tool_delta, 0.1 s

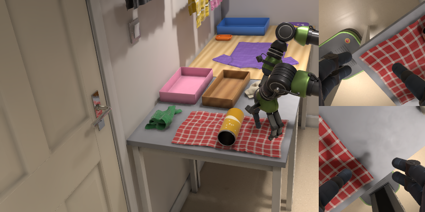R 378 720 1416, 6 99 14, 83 -13 55, 60, tips 0 -39 145, 12 38 146, -12 38 146. L 284 727 1128, 2 100 5, -44 -3 90, 60, tips 0 39 146, 12 -38 147, -12 -38 147. Base. Camera 849, -5 47 88, 99 11 0

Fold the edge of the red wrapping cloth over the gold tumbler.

R472499501509493515501t500500500i500501500m500501500 L489502500502502505501t500500500i500500500m500500500 B500500500
